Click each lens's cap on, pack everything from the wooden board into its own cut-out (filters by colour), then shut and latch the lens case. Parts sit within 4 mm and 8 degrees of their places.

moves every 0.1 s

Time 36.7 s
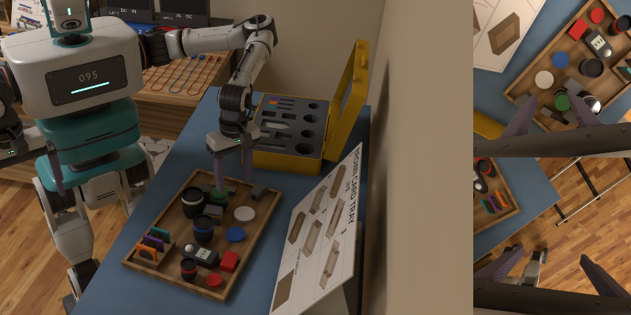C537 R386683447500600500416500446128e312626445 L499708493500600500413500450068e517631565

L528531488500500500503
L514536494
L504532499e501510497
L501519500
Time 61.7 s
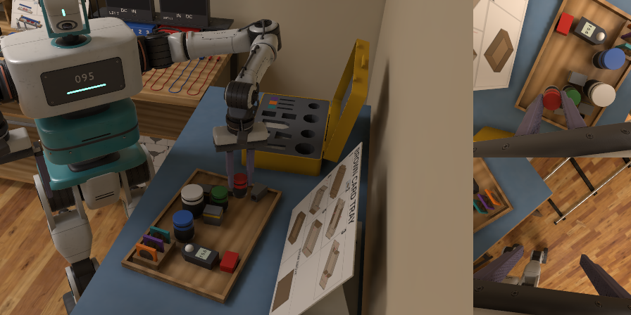C537 R379683447500600500412500452128e305626451 L505707497500600499403500477037e521635568

L530500558501486500500e501511560
L530500558501487500500
L530500558501487500500
L531500557501486500500
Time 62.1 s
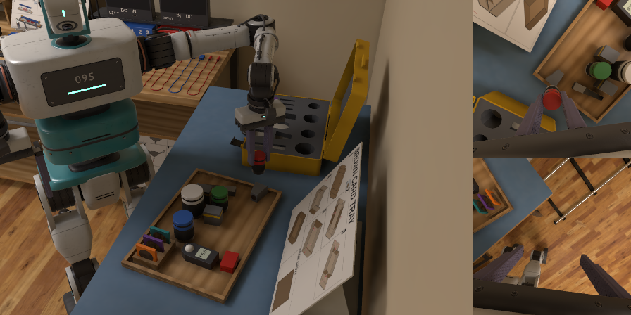C537 R379683447500600500412500452128e305627451 L517707520500600499409500460037e519642596

L530500557501486500500
L530500558501486500500
L531501558501486500500
L531501558501486500500
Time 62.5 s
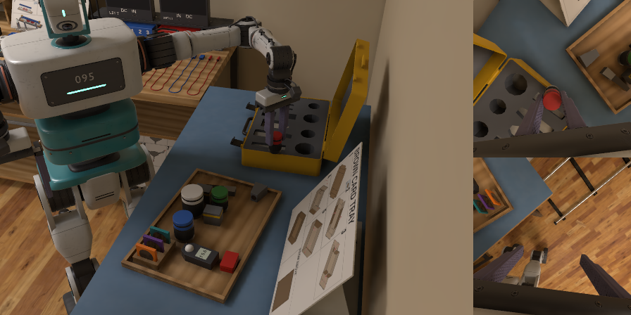C537 R379683447500600500412500452128e305627451 L532707548500600499421499439037e510651617

L531500558501486500500e476519530
L530500558501485500500
L530501558501485500500e479507522
L530501559502486500500e482497519
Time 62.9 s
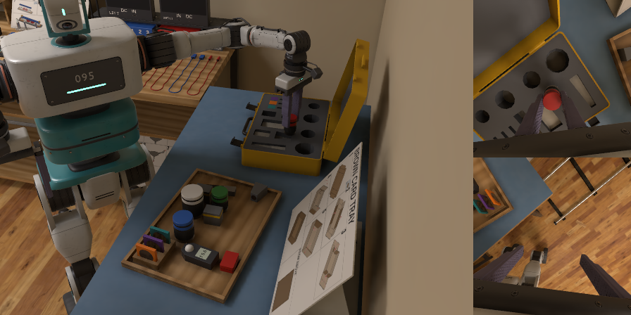C537 R379683447500600500412500452128e305626451 L545707573499600499436499423037e500658629

L531499559502486499500e484495516
L531499558501485499500e487491513
L531500558501485500500e491490509
L531500558501486500500
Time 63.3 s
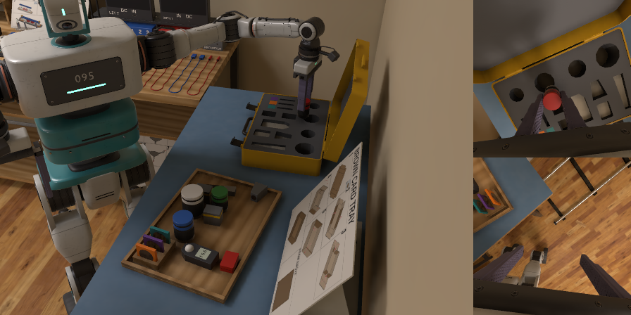C537 R379683447500600500412500452128e305626451 L558707598499600499455499411037e494654634

L530500556501487499500
L525500547501488499500
L518500535501491499500
L510500519
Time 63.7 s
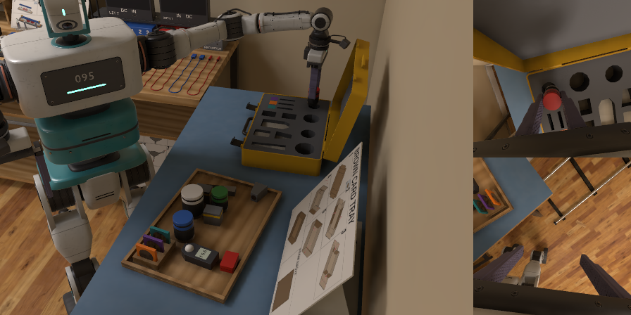C537 R379683447500600500412500452128e305626451 L568707616500600499469499405037e496653634

L504499507
hold
hold
L502506499501499500500
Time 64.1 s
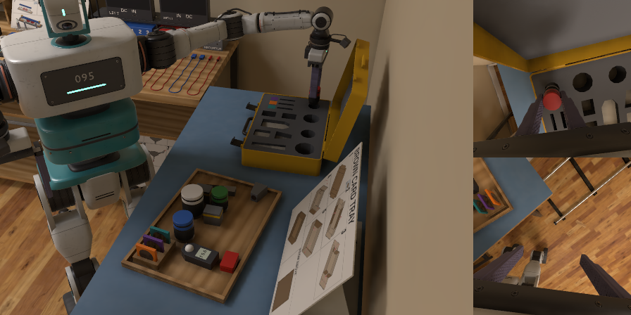C537 R379683447500600500412500452128e305626451 L568707617500600500469500405037e496652633

L504512498
L503516498500500500500
L501518499
L501518500
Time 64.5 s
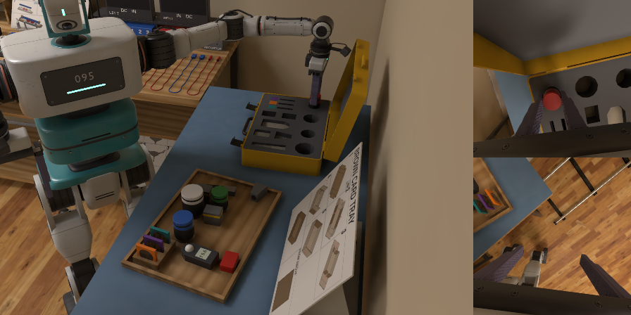C537 R379683447500600500412500452128e305626451 L569715617500600500470500405037e496653633

L501514500
L500507500
L500502500
hold
hold
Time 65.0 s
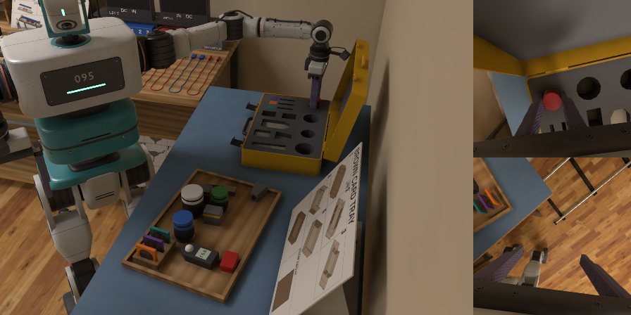C537 R379683447500600500412500452128e305626451 L569717617500600500470500405037e496653633

L501500500
L501499500500500500510
L501499500500500500509
hold
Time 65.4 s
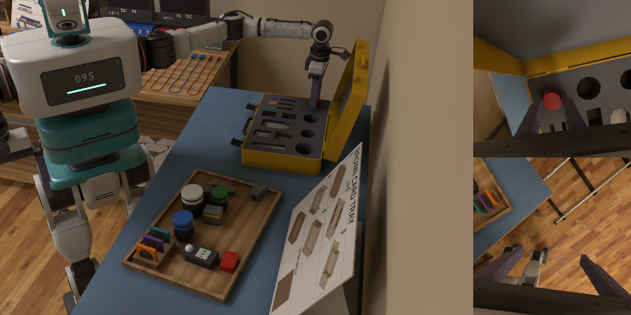C537 R379683447500600500412500452128e305626451 L569717617500600500470500405037e496653633

hold
L500497500e499504500
L499484500
L498470499
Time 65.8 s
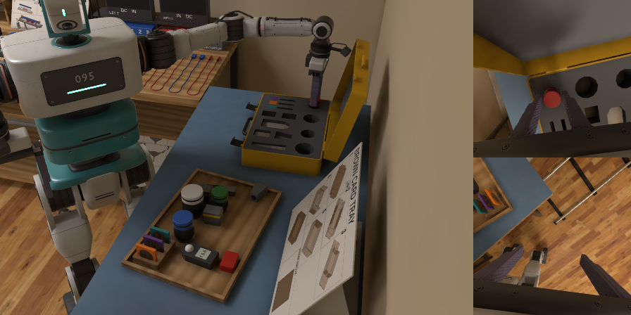C537 R379683447500600500412500452128e305626451 L569712616500600500470500405046e496654633

L493460492
L487460483500500500503
L476475470e492487508
L466492458500500501505e487484512
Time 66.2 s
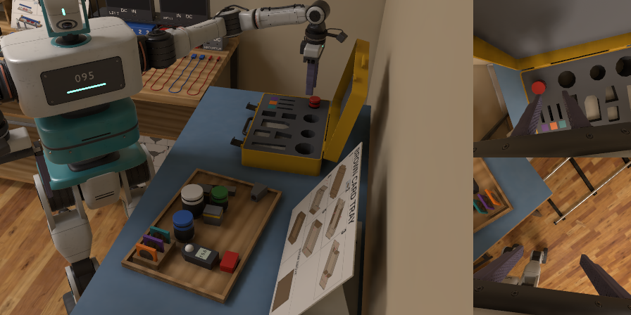C537 R379682447500600500412500452128e305626451 L561699606501600500469501405051e495650635

L461500452e489491510
Re501502500 L461501451e493491505
L461501451e497491502
L461501451499500501504e504497497
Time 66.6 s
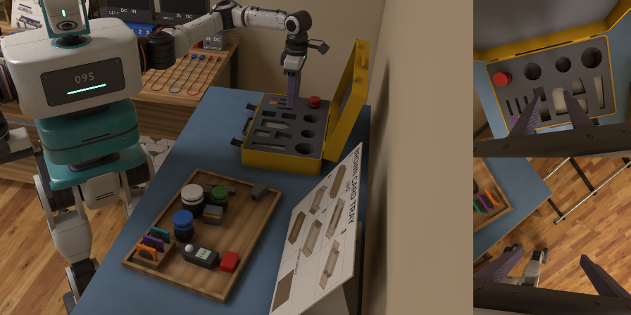C537 R379683447500600500412500452128e305627451 L544699585501600501470501405055e491645637

L461500450
L461500450
L461501451
L461501451499500501504
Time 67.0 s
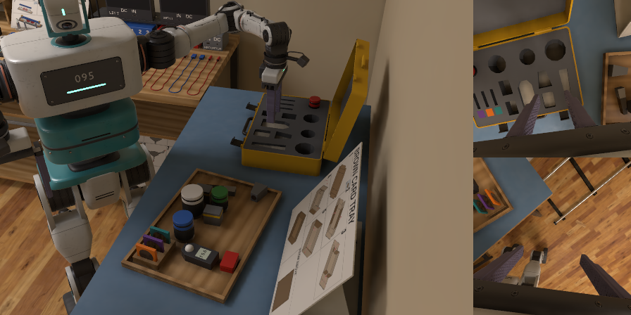C537 R379683447500600500412500452128e305626451 L529699566502600501469501405055e497645633

L460501451
L461501451
L461501451
L461501451499500502505
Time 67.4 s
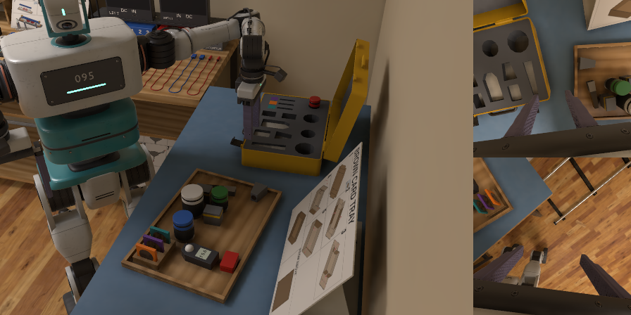C537 R379683447500600500412500452128e305626451 L510699542501600501469501405064e509645618

L461500451
L461500452
Re500501500 L461501452e520502437
L462500452500500500504
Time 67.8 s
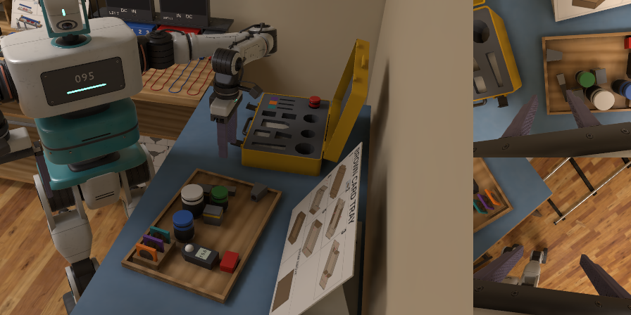C537 R379683447500600500412500452128e305626451 L495699523500600501470501405064e520647592

L463499452
L462501452499500501500
L462502452
L464504456499500501503e490500443
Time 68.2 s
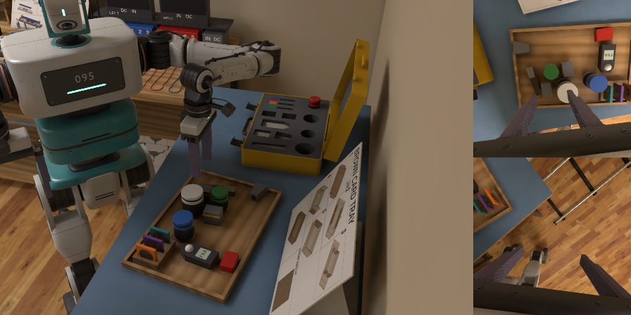C537 R379683447500600500412500452128e305626451 L476699500500600501470501405071e521648561

L476513470e491501464
L489522485e496507487
L497516495e500508499
hold
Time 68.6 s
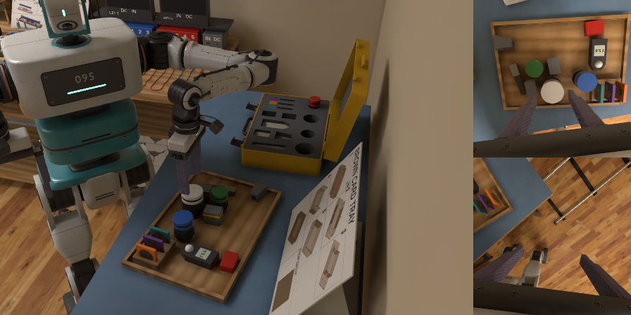C537 R379683447500600500412500452128e305627451 L471706494500600501470501405071e518650551

hold
hold
L501510499
L501521499
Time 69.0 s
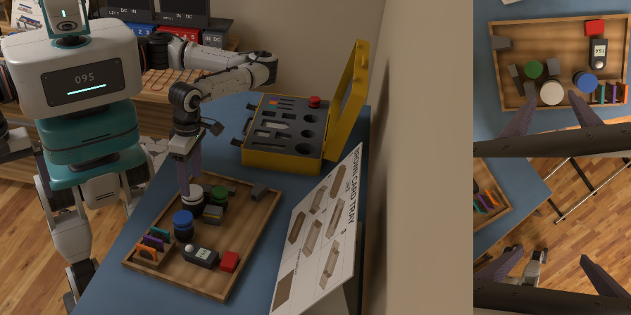C537 R379683447500600500412500452128e305627451 L471709493500600500470500405071e518651551

L501525500
L501523500
L500518500
L500511500
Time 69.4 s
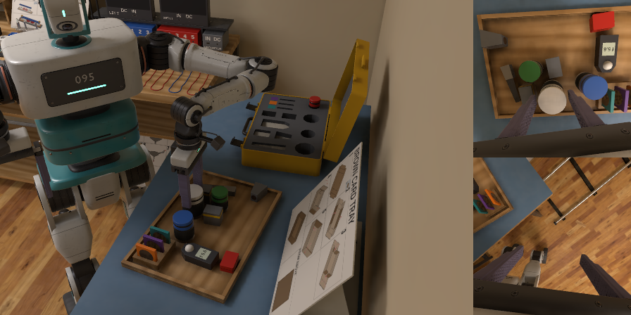C537 R379683447500600500412500452128e305627451 L471718493500600500470500405071e518655552

L500505500
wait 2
L500500500500500500460
L500500500500500500460
L500500500500500500460
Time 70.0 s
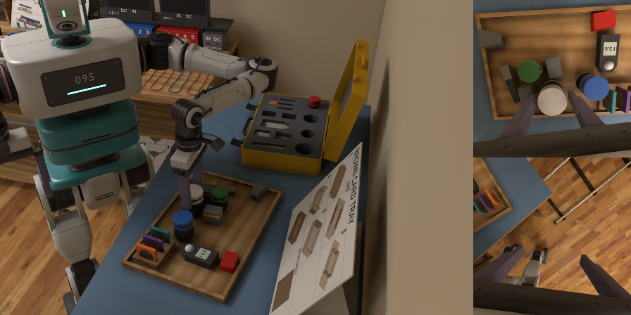C537 R379683447500600500412500452128e305627451 L471719493500600500470500405071e518656552

L500500500500500500460
L500500500500500500490
L500500500500500500490
L500500500500500500490
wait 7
L500484500
L500466500
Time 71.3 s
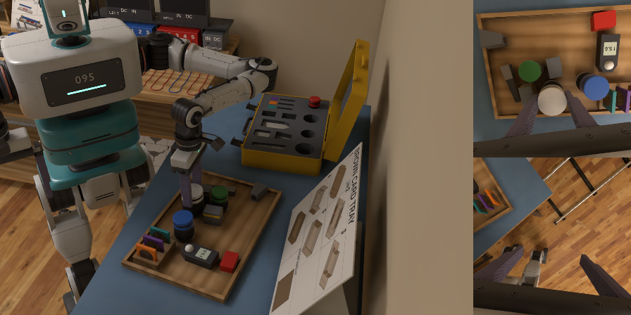C537 R379683447500600500412500452128e305627451 L471718494500600501470501405058e518655552

L502450501
L508445505
L525462517e507483525
L542485530e511493549
